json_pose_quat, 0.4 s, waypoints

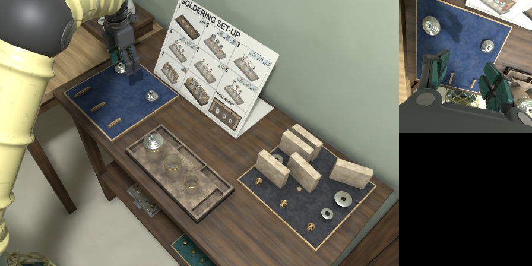R 789 46 157, 0 0 -100, -17 -98 0, 68. Camera 199 -687 977, 49 36 -79, 60 -80 0
{"arm": {"position": [0.789, 0.046, 0.157], "rotation": [0.002, 0.996, -0.087, -0.002], "gripper": 0.068}}

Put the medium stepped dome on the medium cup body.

{"arm": {"position": [0.840, 0.129, 0.144], "rotation": [0.000, 0.996, -0.088, 0.000]}}
